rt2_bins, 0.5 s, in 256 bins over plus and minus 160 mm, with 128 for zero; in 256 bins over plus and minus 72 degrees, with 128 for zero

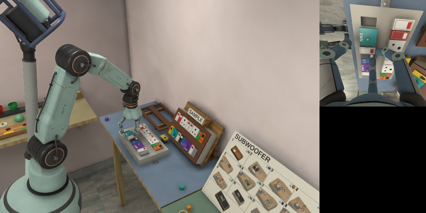R 369 169 885, 1 0 -100, 94 -33 1, 48, tips 0 -62 147, 15 8 147, -15 9 147. Base. Camera 60 -991 1735, 31 80 -51, 93 -38 -2

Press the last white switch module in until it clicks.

0 115 131 113 128 128 67 169 128 128 128 128 128 128 128 128 128 128 128 128
